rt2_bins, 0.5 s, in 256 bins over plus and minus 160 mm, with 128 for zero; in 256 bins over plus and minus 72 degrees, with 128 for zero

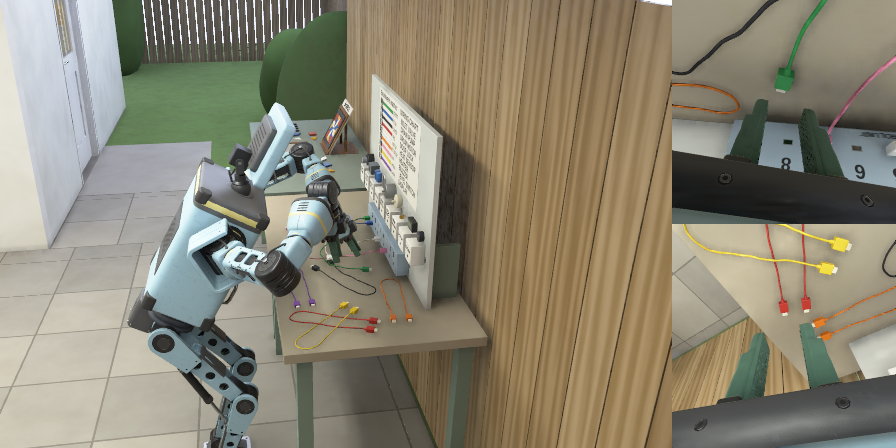R 405 -322 252, 20 -6 -98, 30 95 1, 30. L 534 40 83, 49 -10 -87, 21 98 1, 30. Base. Camera 134 -2100 1160, 14 90 -41, 99 -15 0

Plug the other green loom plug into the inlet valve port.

0 128 128 128 128 128 128 186 135 126 116 128 128 128 186 128 128 128
